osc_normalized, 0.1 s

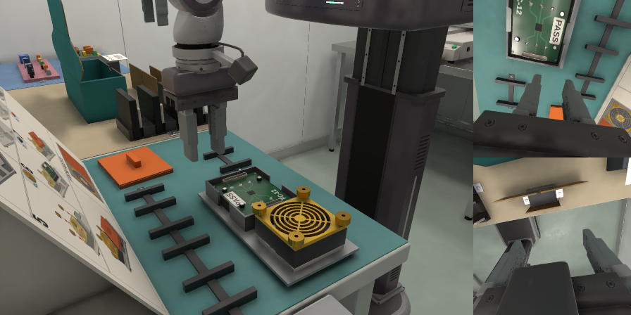R 323 -433 1059, 0 0 -100, 0 -100 0, 94. L 476 150 934, 0 1 -100, 100 3 0, 35. Base. Camera 698 618 1173, -46 -77 -45, -85 52 -2

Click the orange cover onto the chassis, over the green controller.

[0.000, 0.000, 0.000, 0.000, 0.000, 0.000, -1.00, 0.063, -0.131, 0.000, 0.002, 0.004, 0.018, 0.26, 0.000, 0.000, 0.000]
